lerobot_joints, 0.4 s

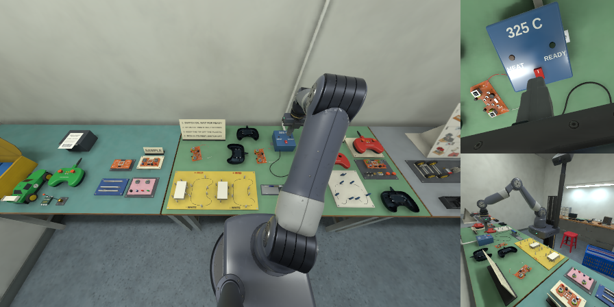R joints 17 52 65 0 63 -17, 589 -165 125, -1 0 -100, -1 -100 0, 0. Torso joints 525. Base. Head 0 54. Camera 14 153 740, 58 0 -81, 0 -100 0
{"j1.pos": 17.4, "j2.pos": 51.9, "j3.pos": 65.0, "j4.pos": -0.1, "j5.pos": 63.4, "j6.pos": -16.6, "grip.pos": 0, "t1.pos": 524.7, "forward.pos": 0.0, "left.pos": 0.0, "turn_left.pos": 0.0, "pan.pos": 0.1, "tilt.pos": 54.5}

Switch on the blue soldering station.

{"j1.pos": 17.3, "j2.pos": 56.7, "j3.pos": 64.4, "j4.pos": -0.1, "j5.pos": 59.3, "j6.pos": -17.0, "grip.pos": 1, "t1.pos": 524.8, "forward.pos": 0.0, "left.pos": 0.0, "turn_left.pos": 0.0, "pan.pos": 0.2, "tilt.pos": 54.4}
